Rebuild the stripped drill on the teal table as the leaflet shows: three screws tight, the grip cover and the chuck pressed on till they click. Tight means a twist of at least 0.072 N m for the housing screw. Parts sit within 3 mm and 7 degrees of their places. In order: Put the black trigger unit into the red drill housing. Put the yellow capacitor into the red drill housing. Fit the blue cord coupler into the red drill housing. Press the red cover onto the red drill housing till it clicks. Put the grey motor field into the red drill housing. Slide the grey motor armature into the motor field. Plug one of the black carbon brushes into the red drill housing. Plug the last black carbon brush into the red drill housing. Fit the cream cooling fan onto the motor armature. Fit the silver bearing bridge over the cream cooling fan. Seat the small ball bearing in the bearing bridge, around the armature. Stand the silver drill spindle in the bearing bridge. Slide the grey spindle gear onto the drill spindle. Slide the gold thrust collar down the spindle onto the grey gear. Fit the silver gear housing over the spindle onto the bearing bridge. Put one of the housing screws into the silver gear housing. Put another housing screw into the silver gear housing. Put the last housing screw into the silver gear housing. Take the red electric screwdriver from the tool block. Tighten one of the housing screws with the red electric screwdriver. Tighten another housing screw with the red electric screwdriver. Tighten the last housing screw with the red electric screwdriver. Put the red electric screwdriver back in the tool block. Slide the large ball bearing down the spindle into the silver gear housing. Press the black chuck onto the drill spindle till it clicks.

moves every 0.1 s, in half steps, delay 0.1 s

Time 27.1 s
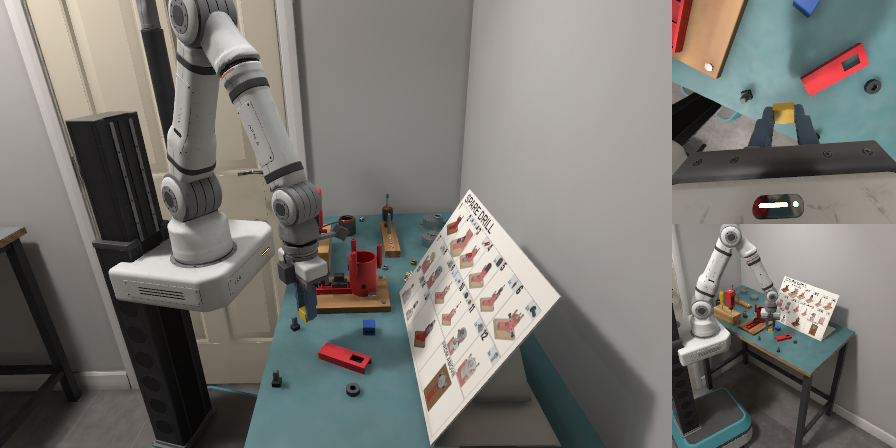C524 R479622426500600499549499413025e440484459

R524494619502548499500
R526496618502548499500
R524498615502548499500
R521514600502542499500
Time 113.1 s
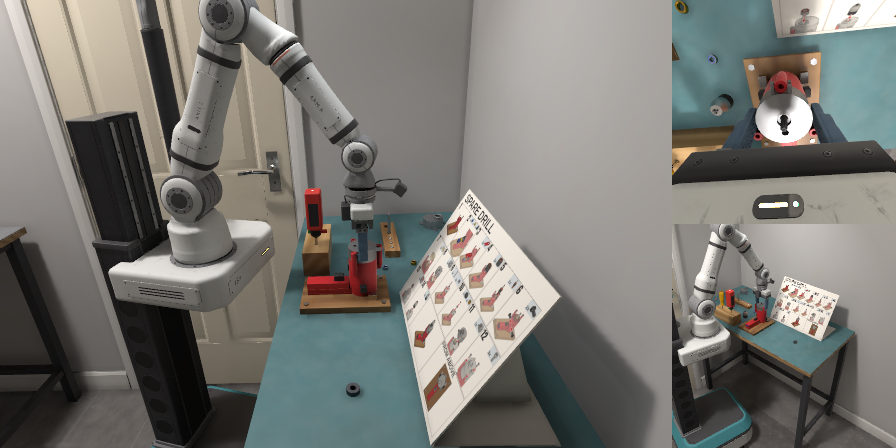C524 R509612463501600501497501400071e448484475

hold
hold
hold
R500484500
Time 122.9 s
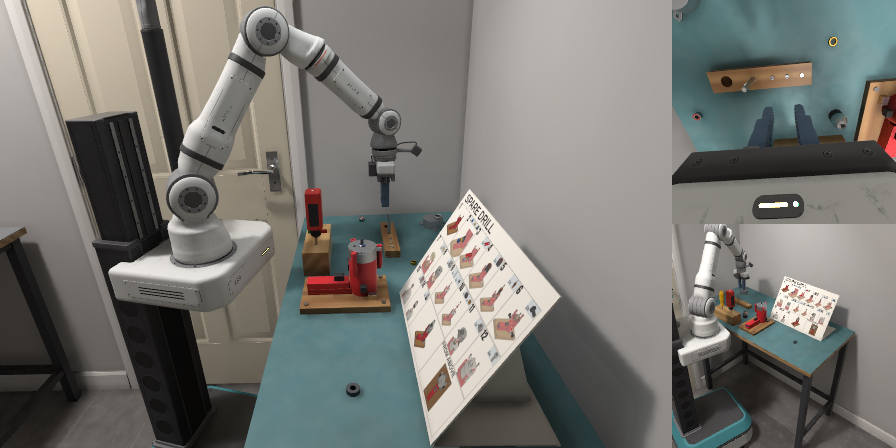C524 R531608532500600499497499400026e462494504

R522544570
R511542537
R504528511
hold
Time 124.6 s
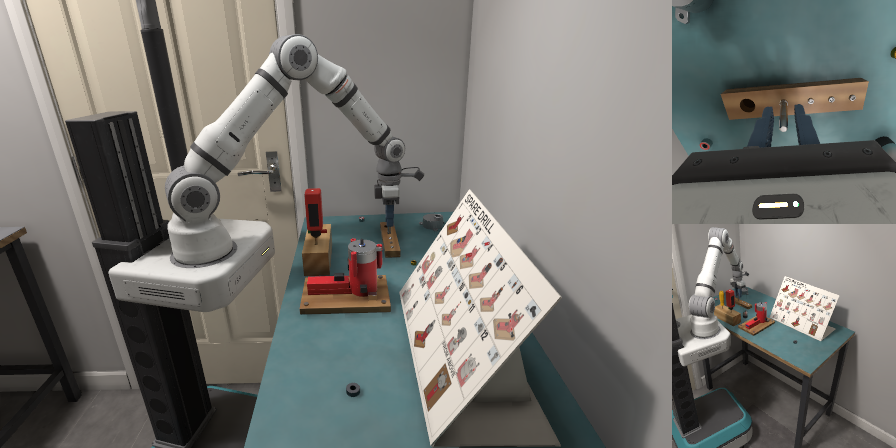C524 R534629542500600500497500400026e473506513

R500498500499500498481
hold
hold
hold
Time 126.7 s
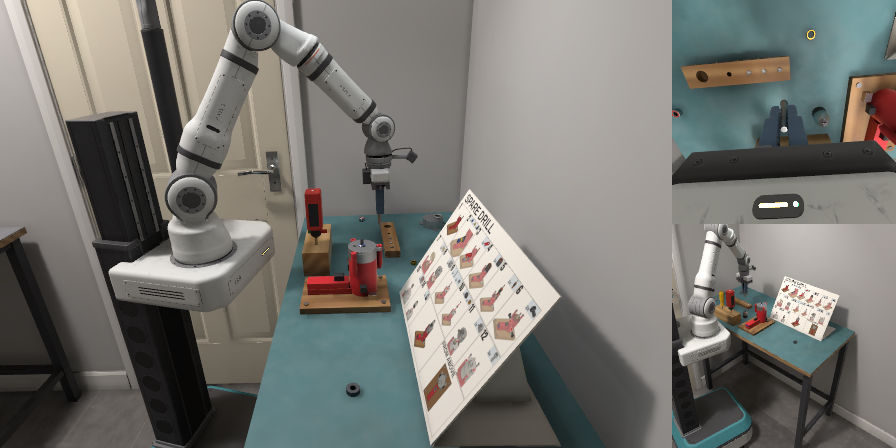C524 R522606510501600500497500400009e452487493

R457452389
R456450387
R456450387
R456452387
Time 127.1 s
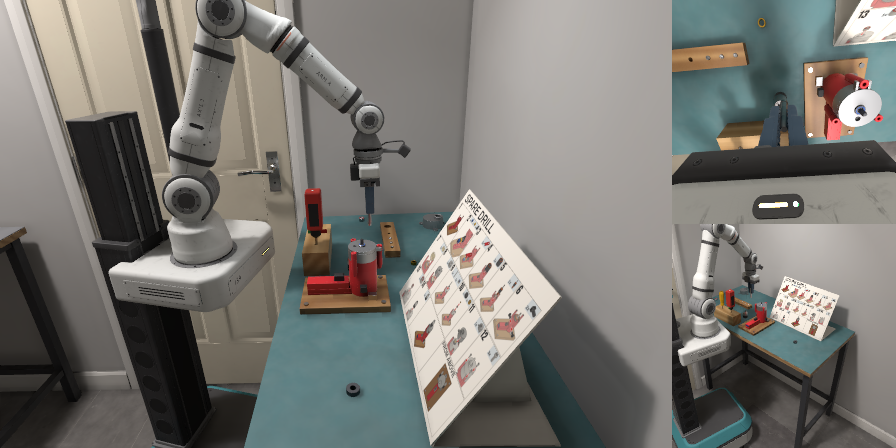C524 R512594484501600500497500400009e439481484

R458460391
R462470398
R470494421
R480518447
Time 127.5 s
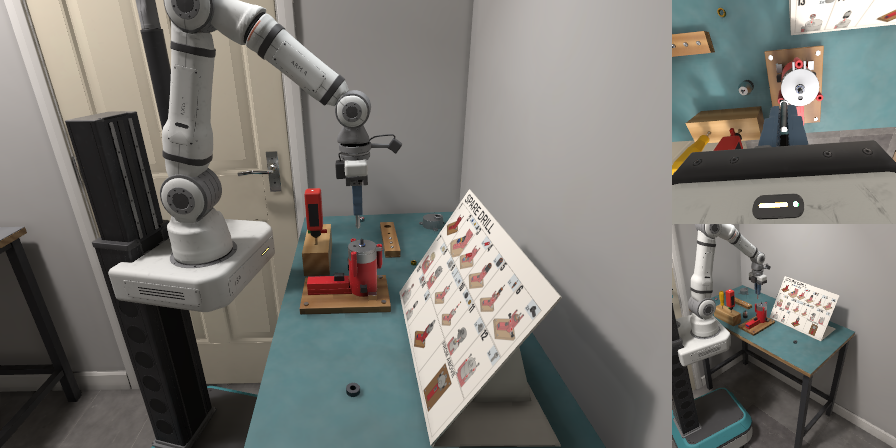C524 R506590467501600500497500400009e430478479

R493534474
R498536492
R500522500
R500508500
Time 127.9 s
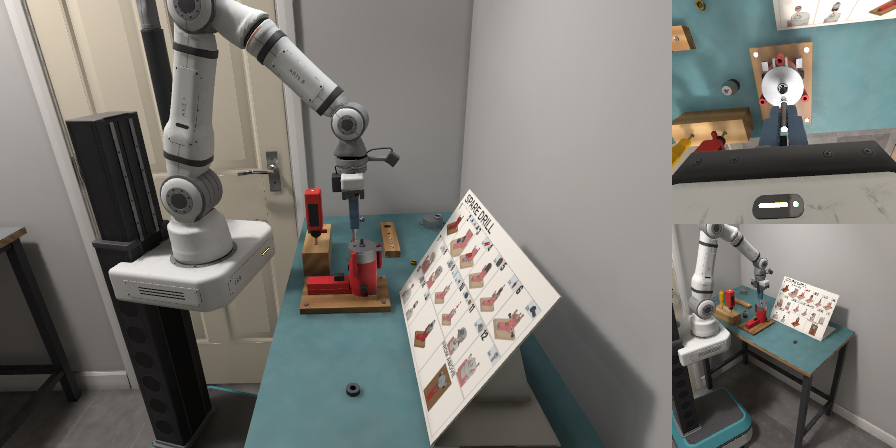C524 R505596463501600500497500400009e433479478

hold
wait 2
R498502501
R498506501
R498510501
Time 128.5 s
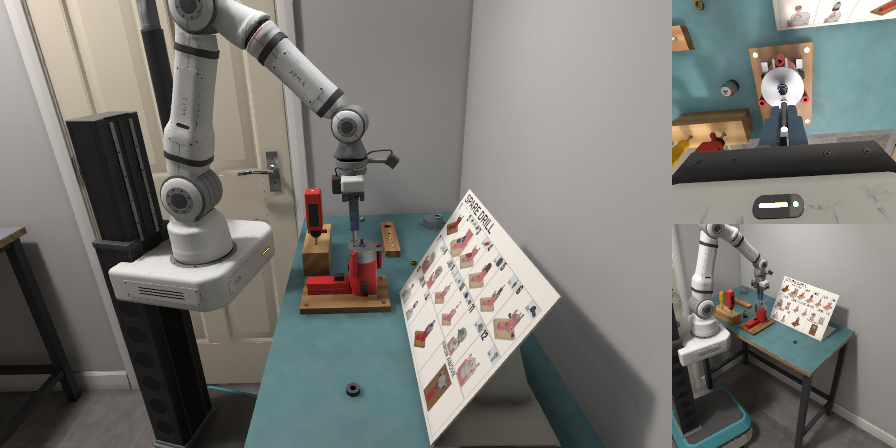C524 R504597463501600500497500400009e433479478

R500512500
R500512500502500499500
R500510500
hold
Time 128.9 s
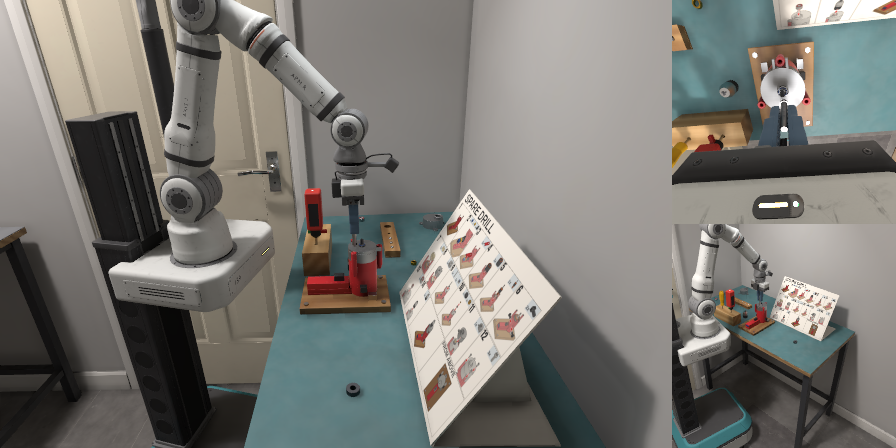C524 R504599464501600500497500400009e435480477

R500502500500500500514
R500500500500500500511
hold
hold
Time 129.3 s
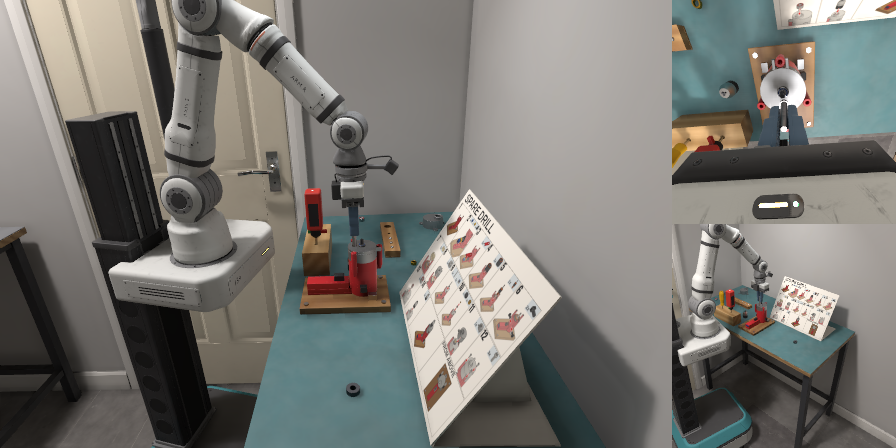C524 R504600464501600500497500400018e435480477

hold
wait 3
R500484500
R500466500
R499444498
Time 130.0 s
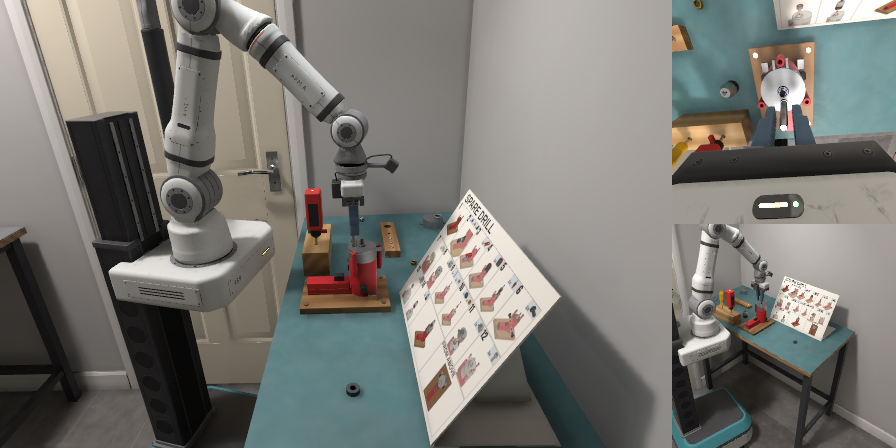C524 R504595463501600500497500400020e433479478

R499436489
R499450464
R497480436500500500520
R495516407
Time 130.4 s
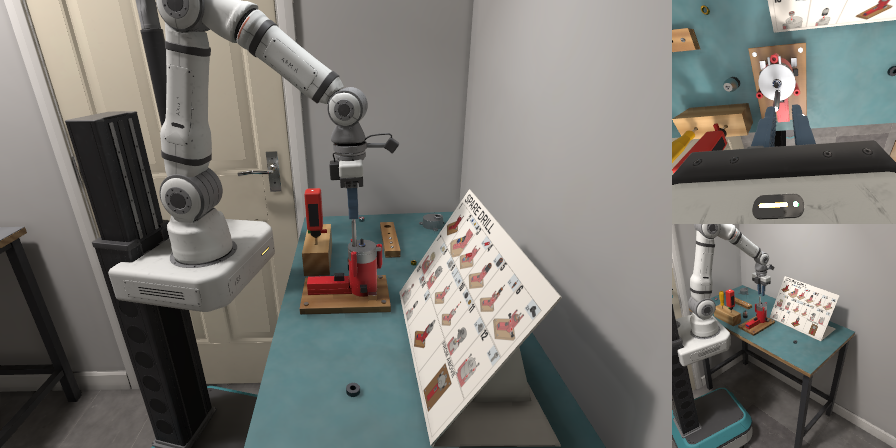C524 R504587457502600500497500400020e428478477

R493544392
R493560387499500503500
R493568387
R494572389
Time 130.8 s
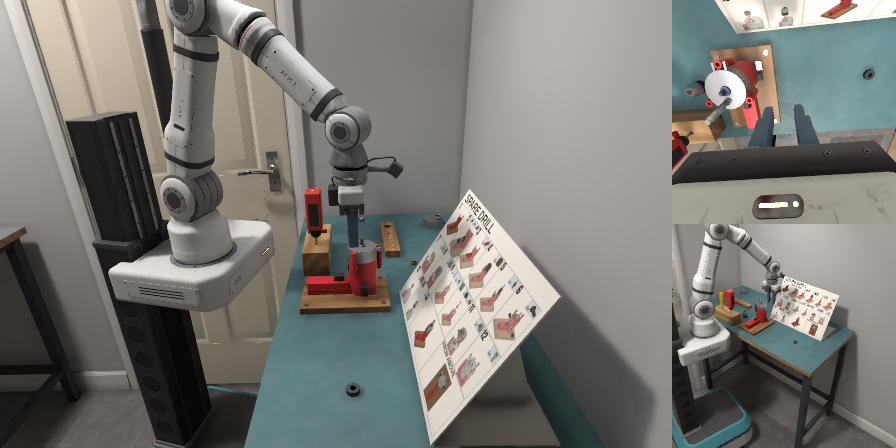C524 R503598435500600501497501400034e438482468

R492572390
R492572390
R492572390
R492574390
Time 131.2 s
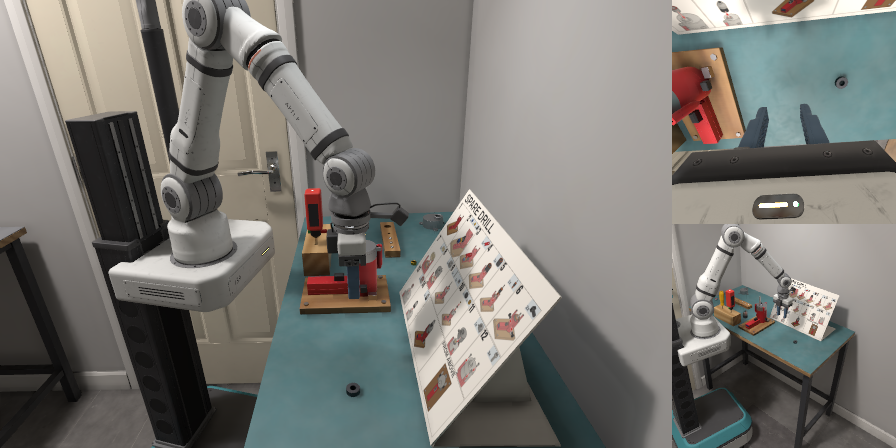C524 R501614409500600501497501400040e448489452

R493574392
R494580398
R495582412
R495572441
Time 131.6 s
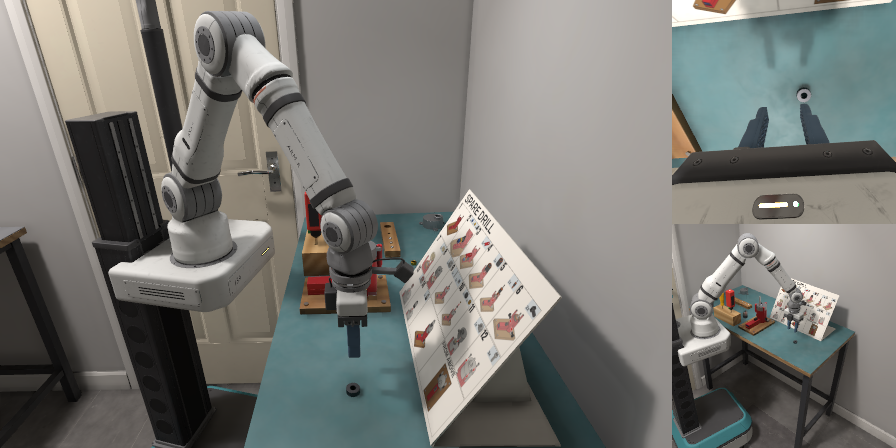C524 R500628392500600501497501400040e455501436

R498556471
R500532491
hold
hold
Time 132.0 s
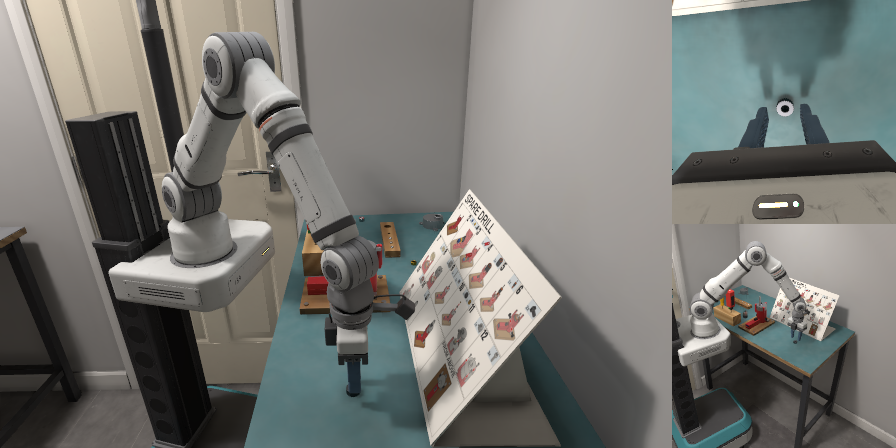C524 R500636388500600500497500400040e458506431

hold
R498514501
R496528500
R495532498
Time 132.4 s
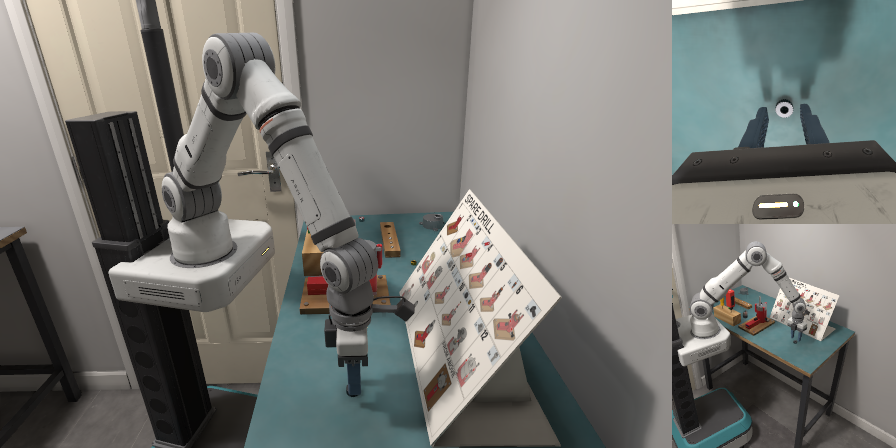C524 R499639388500600500497500400040e459508430

R499524498
R500512500
hold
hold
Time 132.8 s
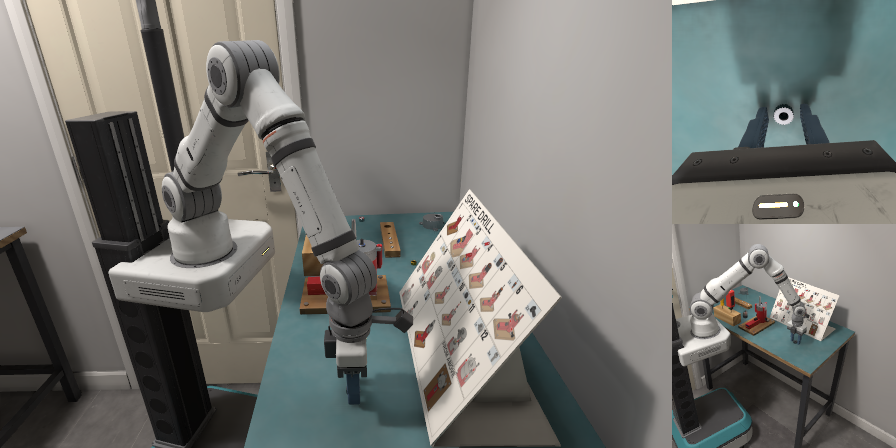C524 R499642388500600500497500400040e460510428

R500500500498500501478
R500500500
hold
hold
hold
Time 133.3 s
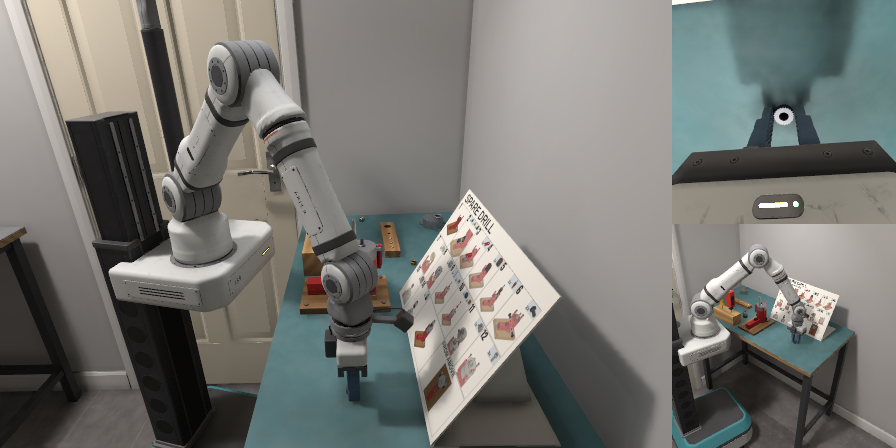C524 R499642388500600499497499400024e460509429

hold
hold
R500500500499500498492
hold
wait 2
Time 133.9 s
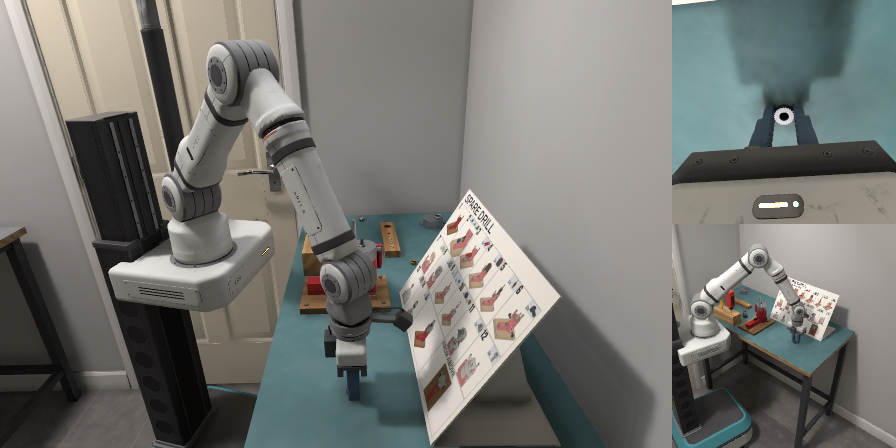C524 R499642388501600499497499400024e460509429

hold
R500480504
R500456513
R501432540
R503420569
R507416592
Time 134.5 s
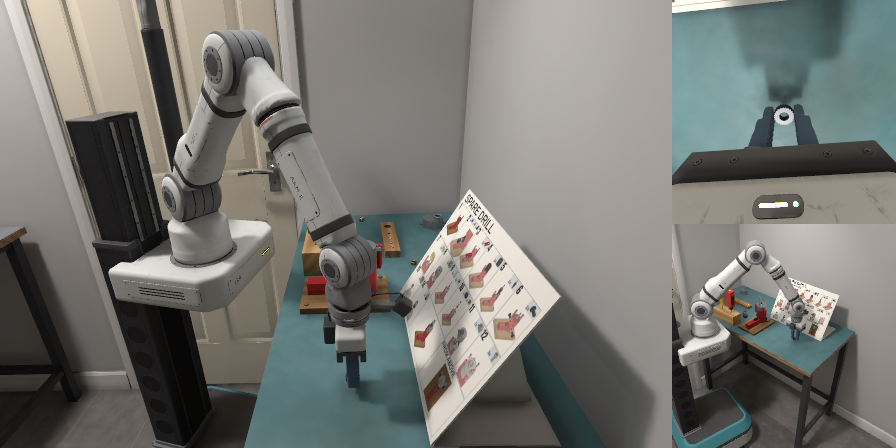C524 R499632393501600499497499400024e456500437

R508420603
R507424608
R507426608
R508426610
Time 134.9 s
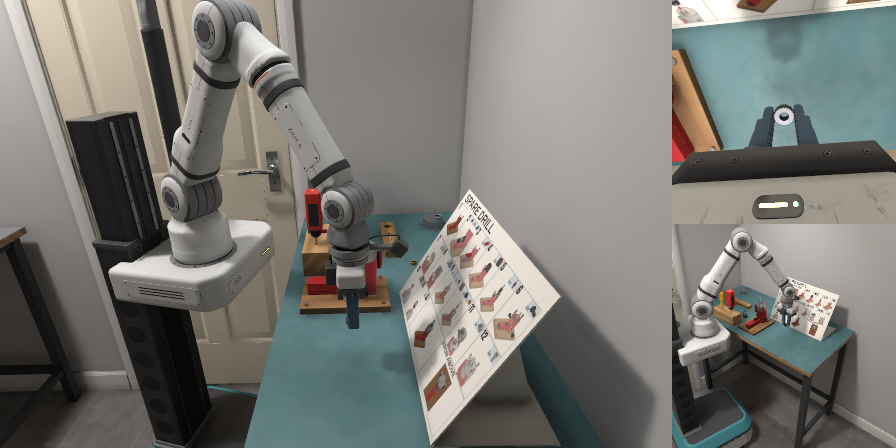C524 R501616414501600498497498400024e448489455

R509426609
R509424609
R508424610
R508424610
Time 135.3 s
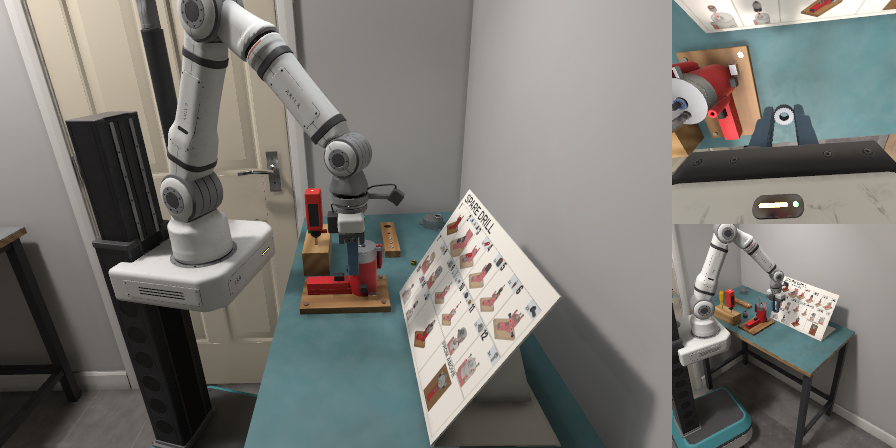C524 R503599439501600498497498400024e437481470

R508430607
R507442601
R507460587
R506488561
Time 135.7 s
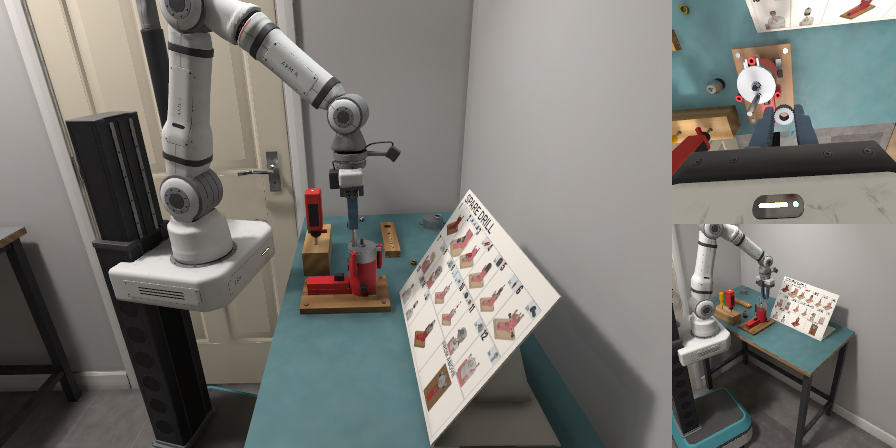C524 R504588457501600498497498400024e427478478

R505512534
R502516512
R500508504
hold
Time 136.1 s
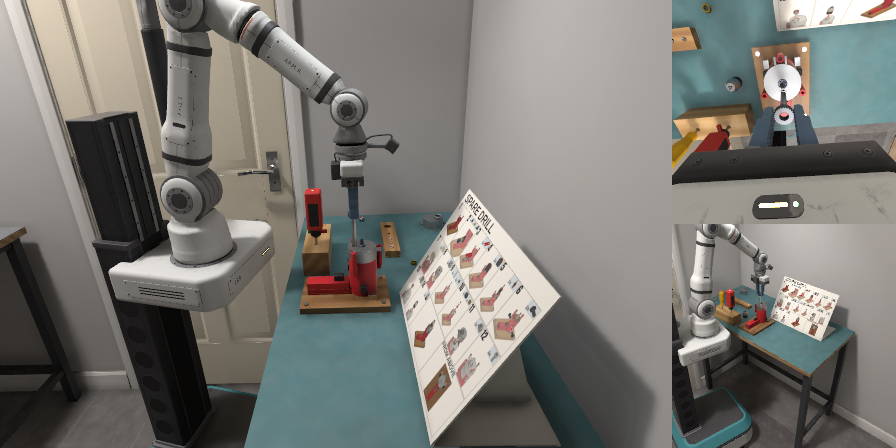C524 R504589464501600499497499400024e428478479

hold
hold
R500504500
R500508500
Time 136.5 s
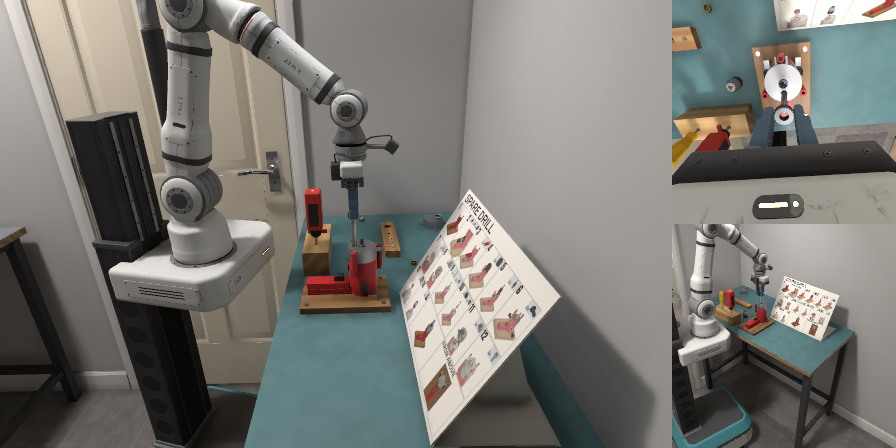C524 R504589464501600499497499400024e428478479

R500510500
R500510500
R500512500
R500512500
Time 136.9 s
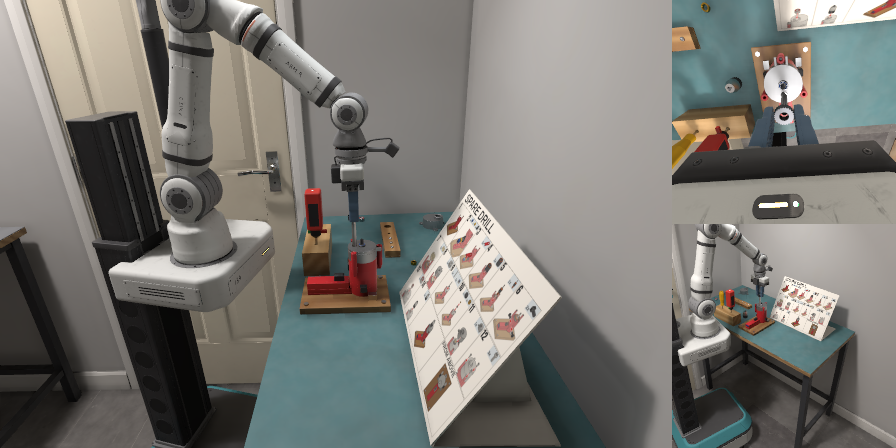C524 R504591464501600499497499400024e430479478

R500512500
R500510500
R500512500
R500512500
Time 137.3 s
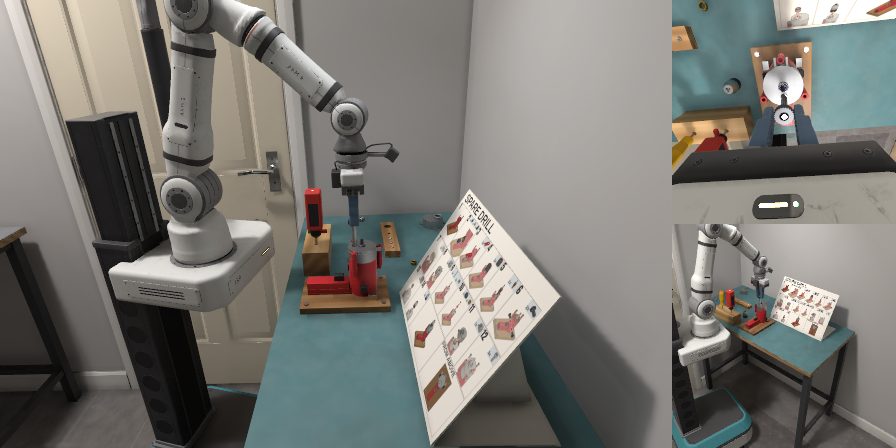C524 R504593464501600499497499400024e432479478

R500512500
R500510500
R500512500
R500512500
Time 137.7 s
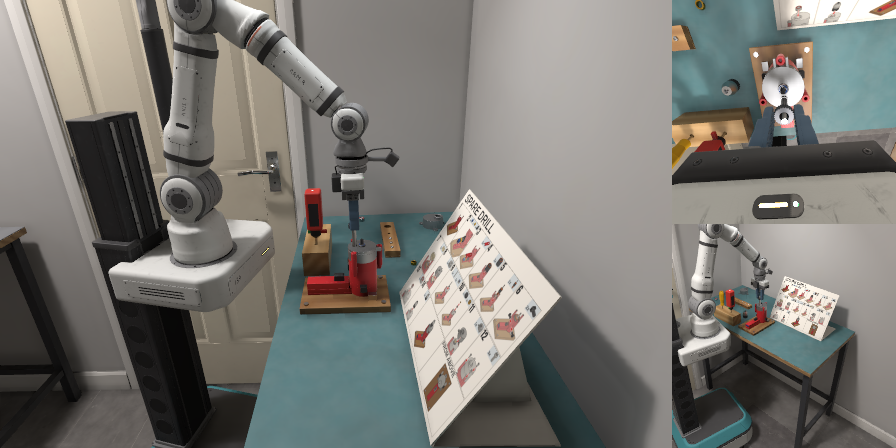C524 R505596464501600499497499400024e433479478

R500512500
R498510501
R498512501
R500512500
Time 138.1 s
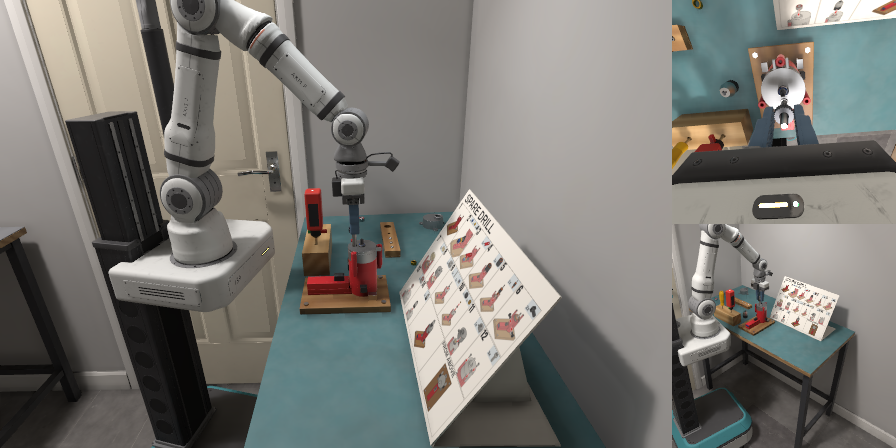C524 R504599464501600499497499400024e435480478

R500512500
R500510500
R500510500
R500512500
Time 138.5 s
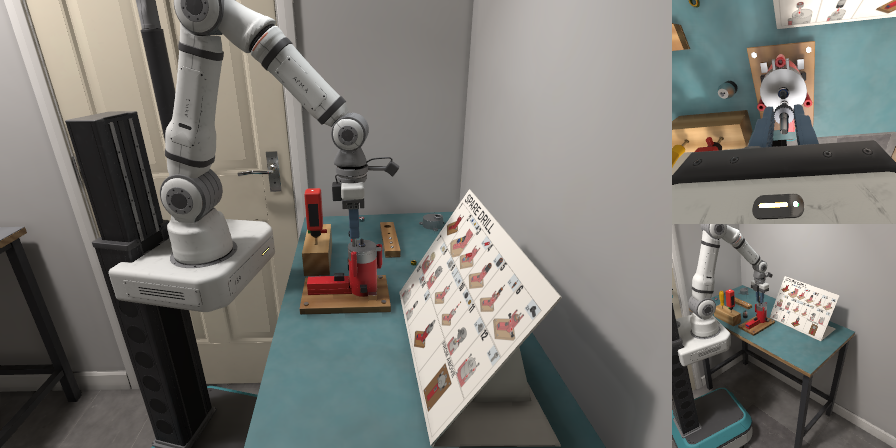C524 R504601464501600499497499400024e437480477

R500512500
R500512500
R500512500
R500512500
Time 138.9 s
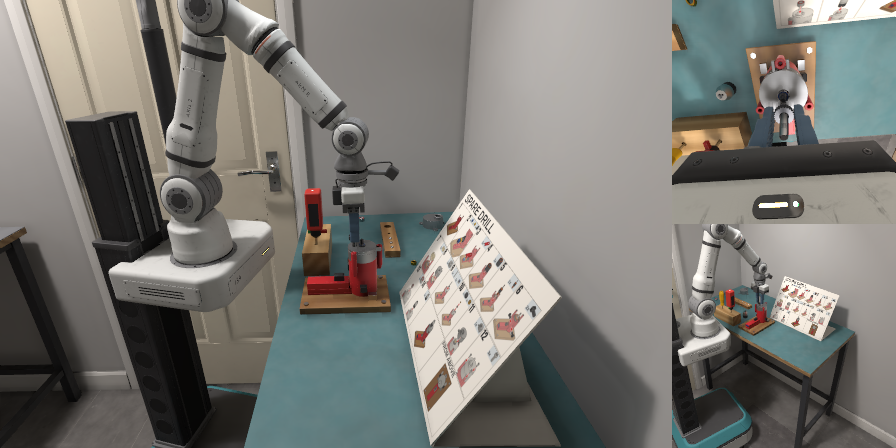C524 R505604464501600499497499400024e438481477

R500512500
R500508500
R500504500
R500502500500498500515
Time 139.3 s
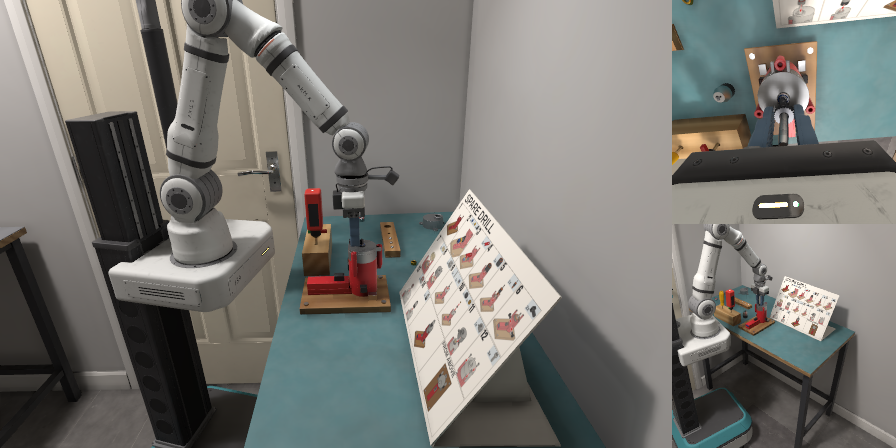C524 R505606464501600499497499400024e440481477

R498500501500498500511
hold
hold
hold
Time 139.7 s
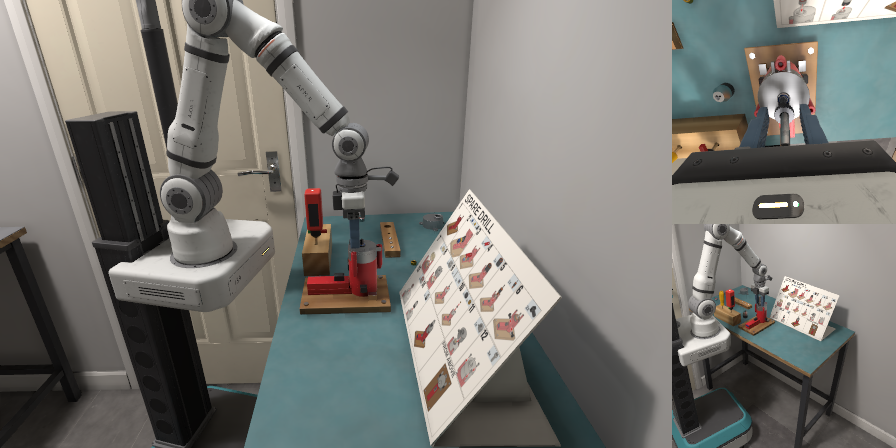C524 R504606464501600499498499400035e440481477

hold
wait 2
R500484500
R500464500
R500434500
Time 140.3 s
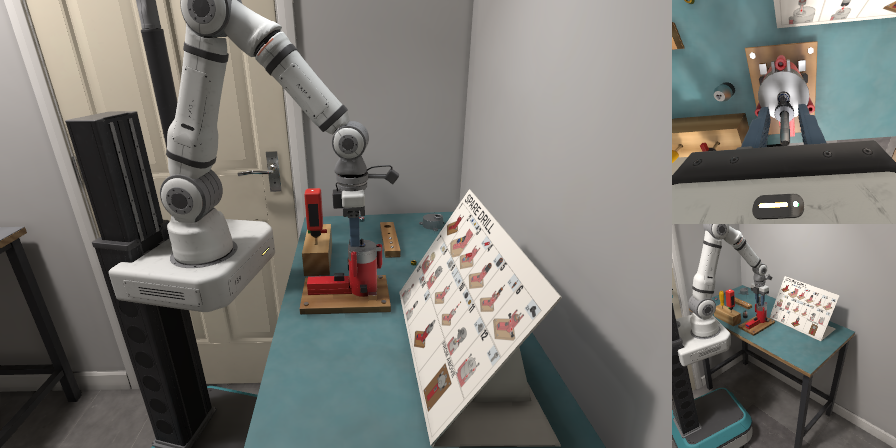C524 R504603464501600499498499400035e437481477

R503416501
R512422509
R526450522
R548496542
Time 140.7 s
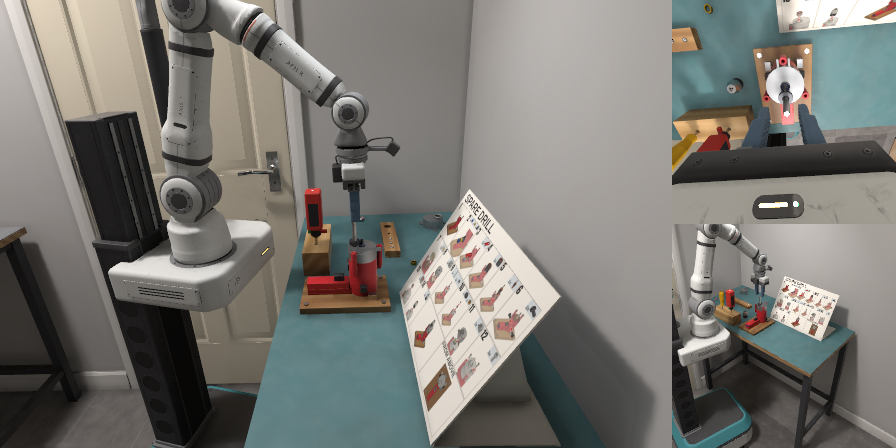C524 R508588467501600499498499400035e430478479

R566536558501500502496
R575568566
R579582569
R579588569
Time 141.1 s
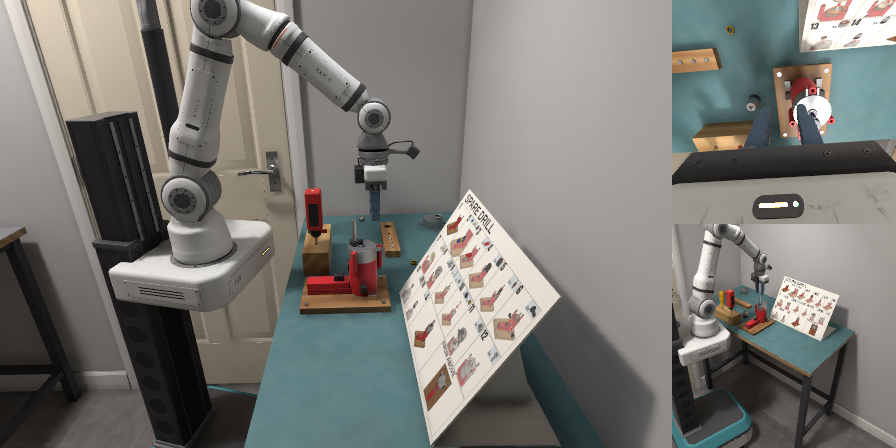C524 R523601480500600499498499400031e447484481

R578592567
R576594568
R573594567
R569596563
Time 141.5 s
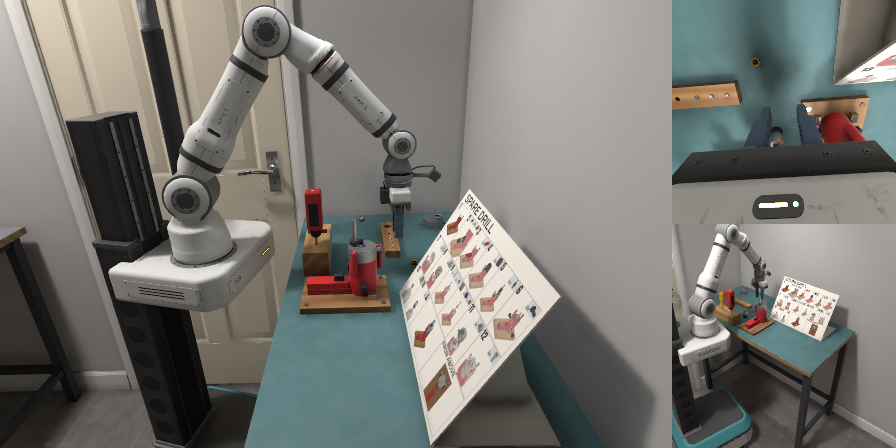C524 R538620494500600499498499400031e469496487

R561596553
R543584536
R522564520
R507536505
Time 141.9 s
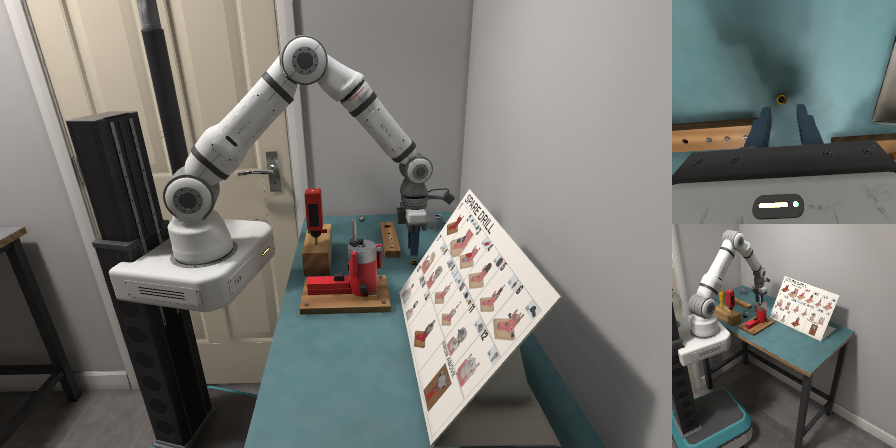C524 R546635501500600499498499400031e482509492

hold
hold
hold
hold
hold
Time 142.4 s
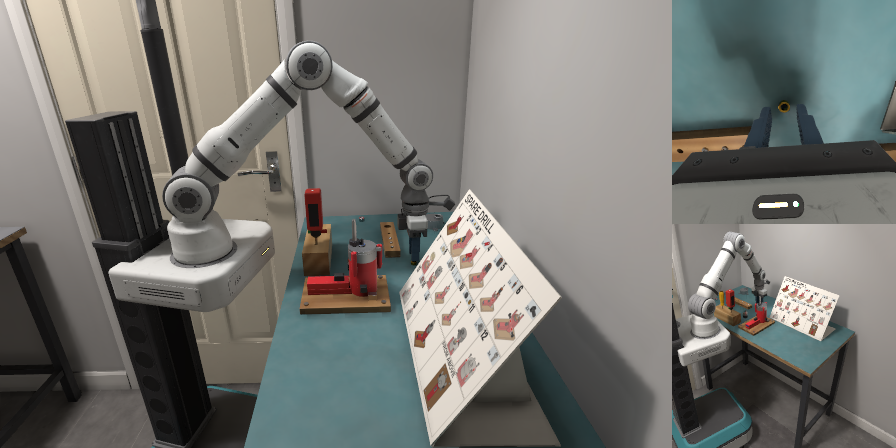C524 R546637501500600500498500400031e483510492

R500512500500502500500
R500522500
R500526500
R500520500
R499512498
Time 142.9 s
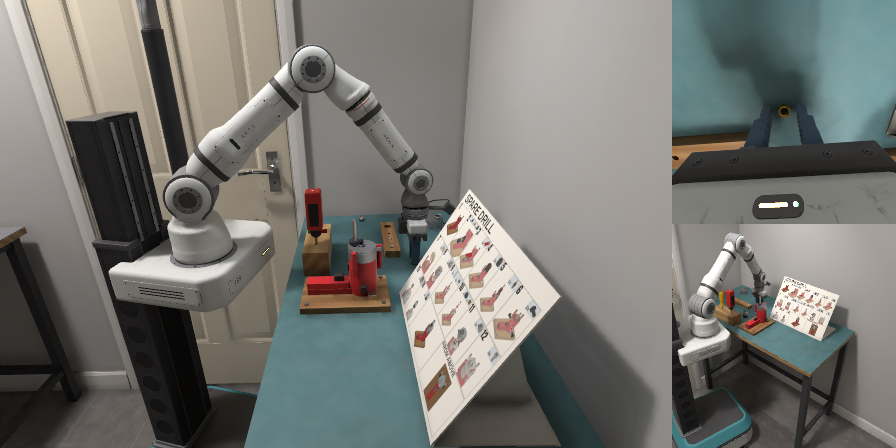C524 R546641501500600500497500400031e485512493

hold
R500500500
R498500501500500500478
hold
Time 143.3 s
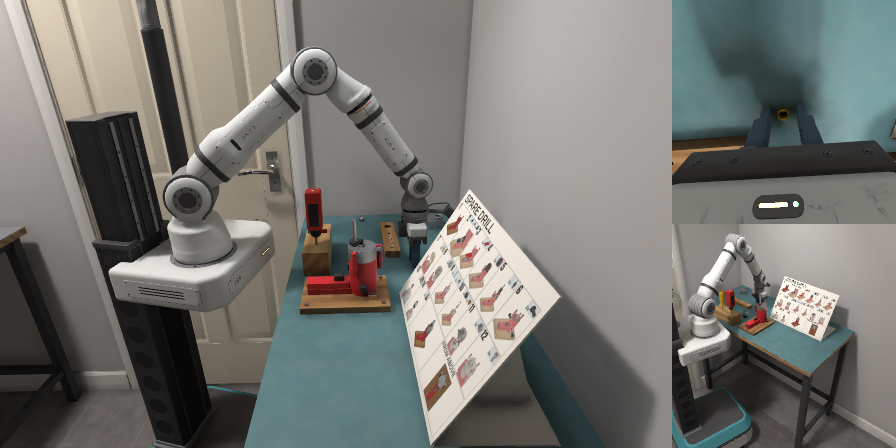C524 R546642500500600500497500400028e486513493

hold
hold
hold
hold
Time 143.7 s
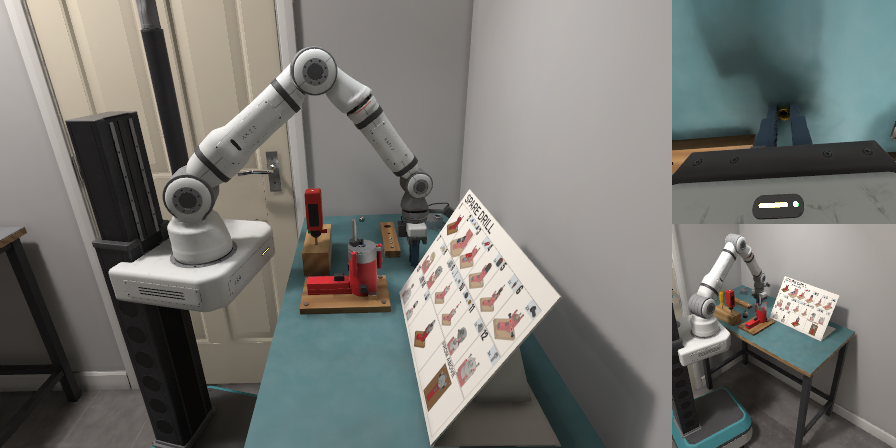C524 R546642500500600500497500400015e486513493

R500498500500500500494
hold
hold
R500500500
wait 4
R499480498
R495456496
R480424484
R463406470
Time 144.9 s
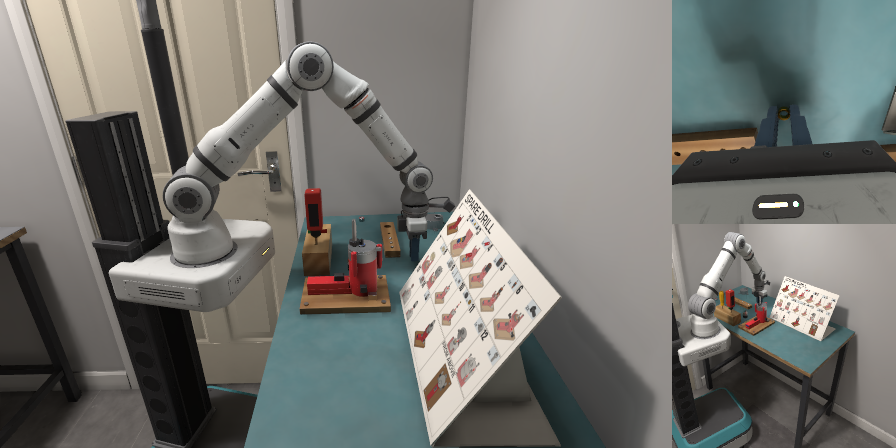C524 R545634499500600500497500400015e481507491

R448398455
R439402447
R431408440
R427412437
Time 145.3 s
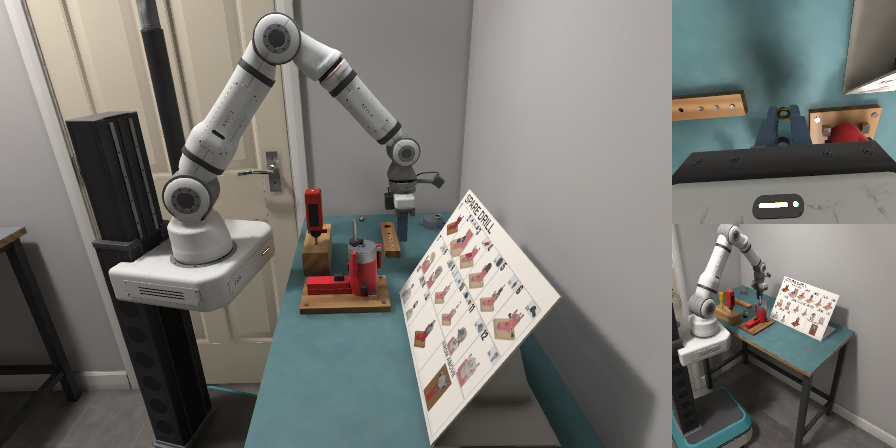C524 R533614489501600500497500400015e463493485

R424414437
R423416435
R425418434
R425420434
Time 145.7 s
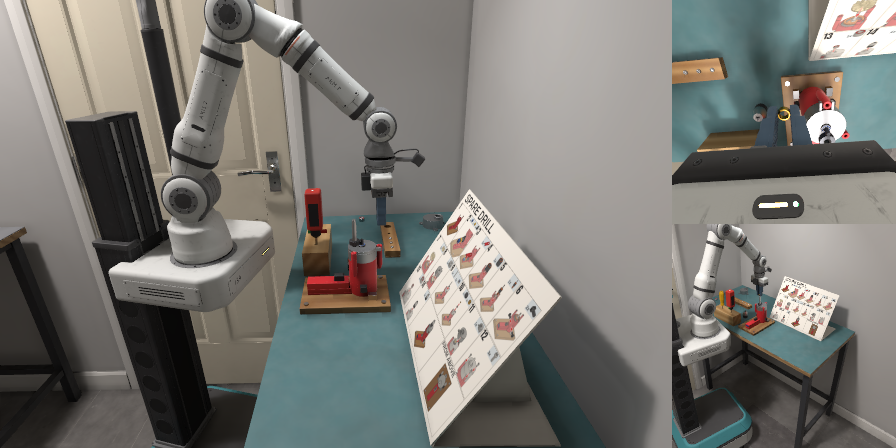C524 R517596476501600500497500400015e443482480

R430434438
R437454448
R457486464
R480512479
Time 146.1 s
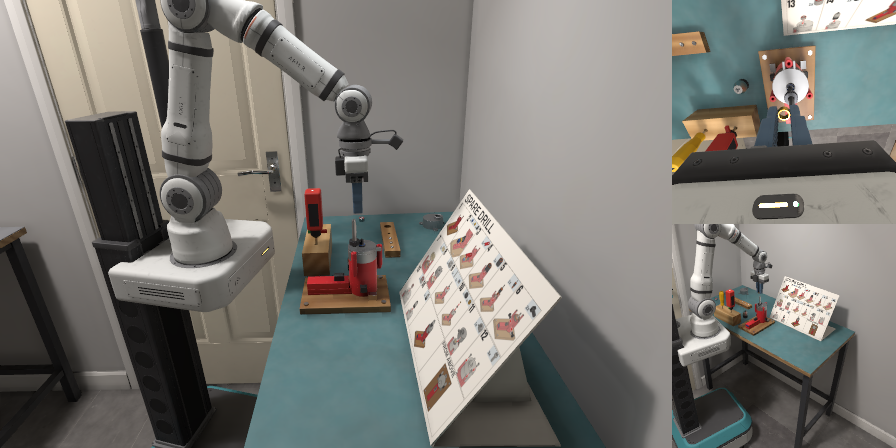C524 R504587465500600500497500400015e428478479

R493518492
hold
hold
hold
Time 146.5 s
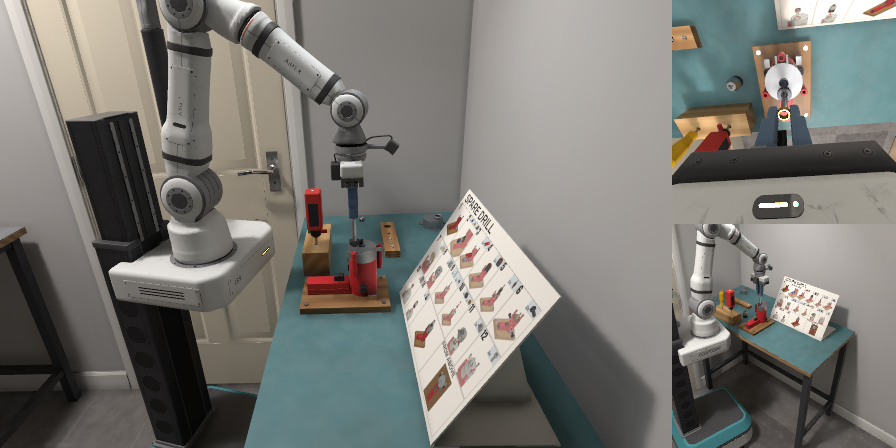C524 R504589464500600499497499400015e428478479

hold
R499504498
R499508498
R499510498
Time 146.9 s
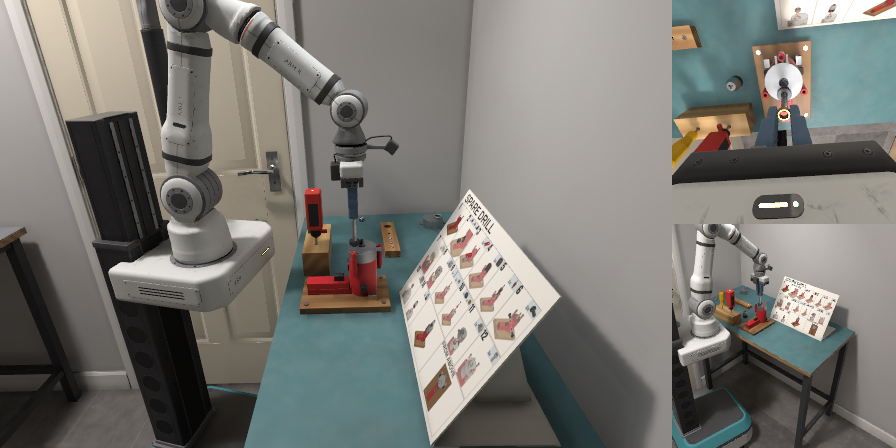C524 R504590464500600499497499400015e429478479

R500512500
R500512500
R500512500
R500510500
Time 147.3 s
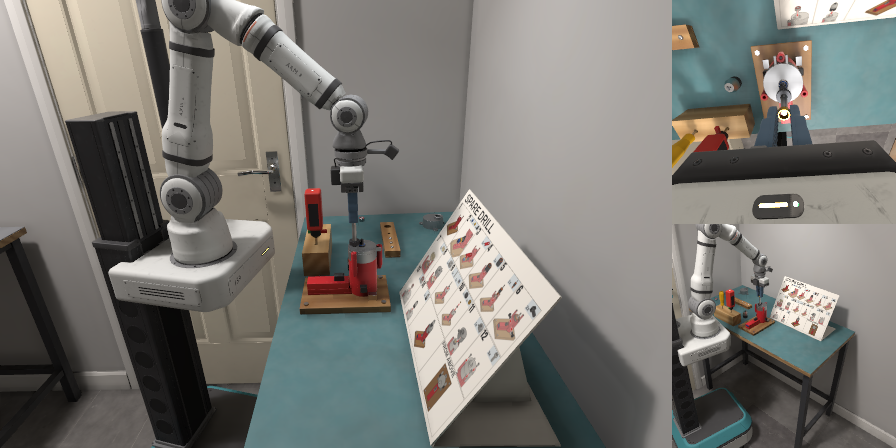C524 R504592464500600499497499400015e430479478

R500512500
R500512500
R500512500
R500512500
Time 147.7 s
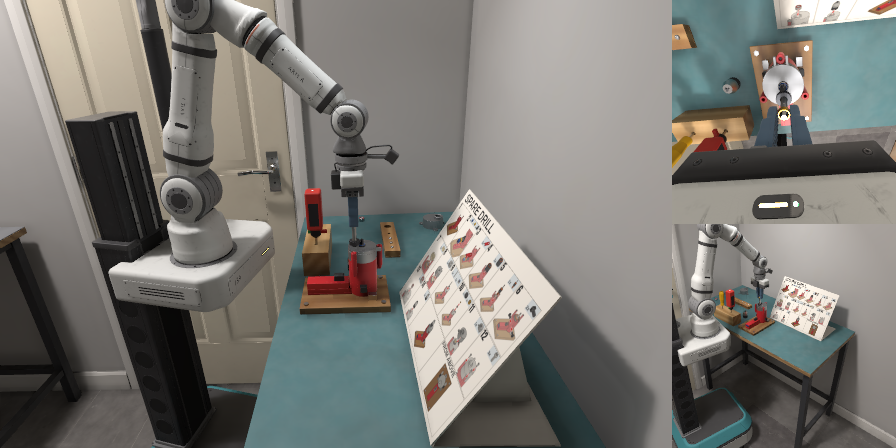C524 R504595464500600499497499400015e432479478

R500512500
R500510500
R500510500
R498512501
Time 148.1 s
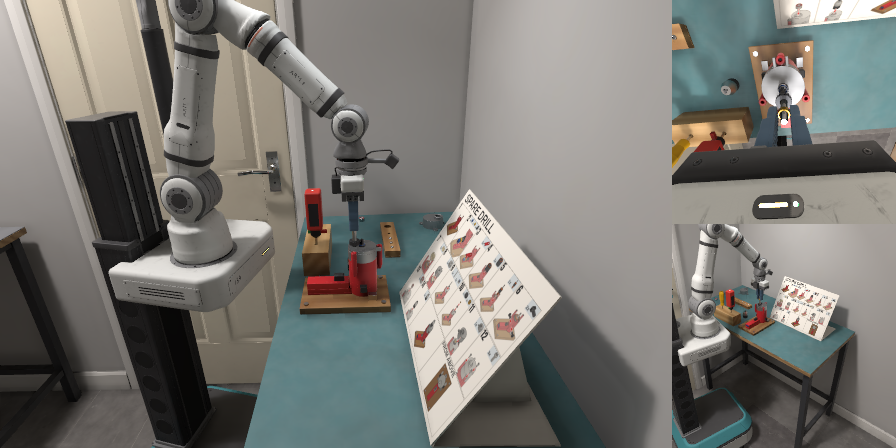C524 R504597464500600499497499400015e434479478

R498512501
R500512500
R500512500
R500512500
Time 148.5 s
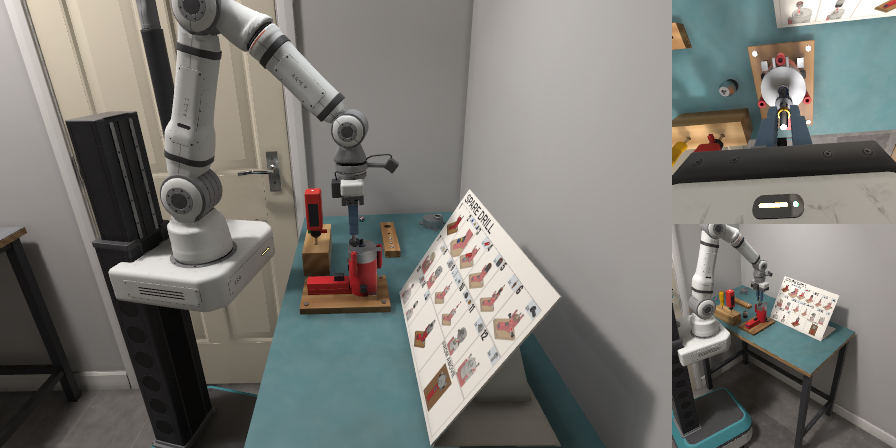C524 R504600464500600499497499400015e435480477

R500512500
R500510500
R500512500
R500512500
